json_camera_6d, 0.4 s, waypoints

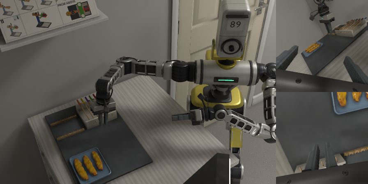R -170 149 1668, -6 84 53, -88 21 -42, 14. L 169 119 1580, -99 12 9, 10 1 100, 110. Base. Camera 1258, -4 -78 -63
{"right": {"position": [-0.170, 0.149, 1.668], "rotation": [0.466, 0.494, -0.734, -0.883, 0.208, -0.421], "gripper": 0.014}, "left": {"position": [0.169, 0.119, 1.580], "rotation": [-0.122, -0.992, 0.024, 0.096, 0.012, 0.995], "gripper": 0.110}, "base": [0.000, 0.000, 0.000]}

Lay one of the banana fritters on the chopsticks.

{"right": {"position": [-0.166, 0.264, 1.549], "rotation": [0.441, 0.372, -0.817, -0.888, 0.316, -0.335], "gripper": 0.014}, "left": {"position": [0.169, 0.119, 1.580], "rotation": [-0.122, -0.992, 0.024, 0.096, 0.012, 0.995], "gripper": 0.110}, "base": [0.000, 0.000, -0.001]}
